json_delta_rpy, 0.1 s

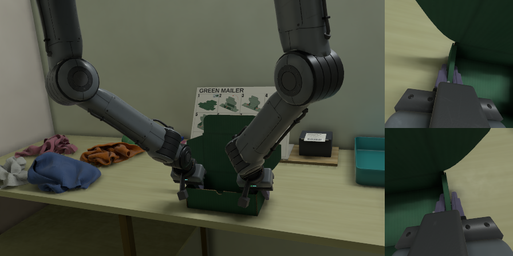R 345 -145 29, 64 -6 -77, 1 -100 8, 16. L 339 67 30, 63 1 -77, 1 -100 0, 13. Base. Camera -650 -366 525, 88 39 -26, 38 -92 -8

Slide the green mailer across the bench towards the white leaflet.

{"right": {"position": {"x": -0.3, "y": 0.8, "z": 1.2}, "rotation": {"roll": 1.6, "pitch": -0.1, "yaw": 0.1}, "grip": 0.14}, "left": {"grip": 0.05}}
